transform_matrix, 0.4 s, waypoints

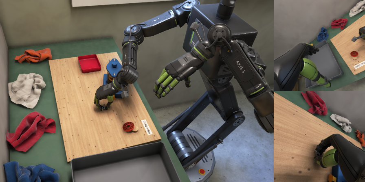R 562 19 32, 2 0 -100, 96 -29 2, 9, tips 15 34 125, 24 58 125, 6 58 126, -10 43 56, -22 42 51. L 401 303 371, 0 0 -100, -100 0 0, 96, tips 15 12 123, 21 -106 124, 4 -106 125, -13 -107 122, -28 -104 102. Base. Camera 778 849 926, -31 -67 -67, -94 34 9
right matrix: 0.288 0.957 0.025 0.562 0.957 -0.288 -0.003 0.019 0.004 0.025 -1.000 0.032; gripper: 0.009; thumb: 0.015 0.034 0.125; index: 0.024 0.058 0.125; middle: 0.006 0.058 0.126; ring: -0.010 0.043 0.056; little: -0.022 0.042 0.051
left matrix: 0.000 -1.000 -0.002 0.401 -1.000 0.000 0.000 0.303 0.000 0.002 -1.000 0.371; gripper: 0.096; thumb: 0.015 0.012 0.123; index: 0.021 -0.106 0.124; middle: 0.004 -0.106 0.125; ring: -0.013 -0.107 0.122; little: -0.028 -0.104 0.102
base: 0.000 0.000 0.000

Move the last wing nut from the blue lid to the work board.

right matrix: 0.288 0.957 0.024 0.562 0.958 -0.288 -0.003 0.020 0.004 0.024 -1.000 0.032; gripper: 0.035; thumb: 0.015 0.021 0.124; index: 0.023 0.071 0.125; middle: 0.006 0.072 0.125; ring: -0.010 0.041 0.060; little: -0.022 0.041 0.054
left matrix: 0.000 -1.000 -0.002 0.401 -1.000 0.000 0.002 0.303 -0.002 0.002 -1.000 0.371
